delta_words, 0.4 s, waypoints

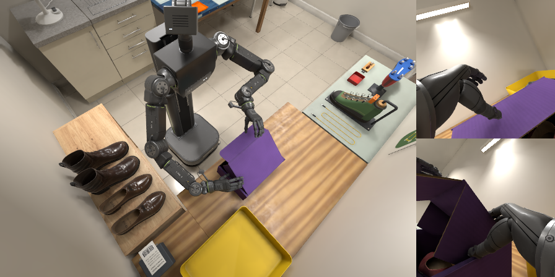R 147 934 231, 75 43 50, 63 -68 -36, 78, tips 16 -3 104, 18 88 105, 3 88 105, -11 89 102, -23 87 86. L 222 799 413, 2 67 -74, -42 68 60, 72, tips 13 3 105, 18 -81 105, 4 -82 105, -10 -82 102, -23 -83 89. Base. Camera 1086, 1 90 43, 100 -2 0

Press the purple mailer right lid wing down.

R right 1 down 3 away 1 tipaway 0 close 1t493498499i499498501m500500500r500500500l500499500 L left 66 down 9 near 42 tipaway 10 cw 6 tipright 15 open 1t500500500i500500500m500500500r500500500l500500500 B500500500
